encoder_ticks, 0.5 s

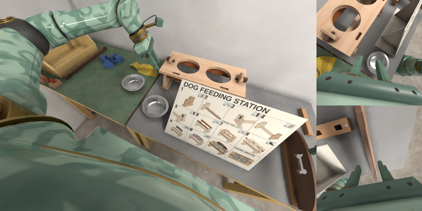R joints 79 65 -82 72 -131 116 -33, 443 -510 136, -25 1 -97, 1 -100 -1, 49. L joints 94 59 -84 103 -100 82 -52, 503 220 263, 14 -45 -88, -94 -33 2, 38. Torso joints 350. Base. Camera 124 29 573, 48 23 -84, 43 -90 0
2945,2792,1118,2864,555,3373,1670,49,3115,2715,1095,3217,909,2986,1459,38,350,0,0,2048

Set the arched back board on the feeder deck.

2915,2798,1124,2869,565,3340,1692,49,3115,2714,1095,3217,908,2986,1459,38,350,0,0,2048
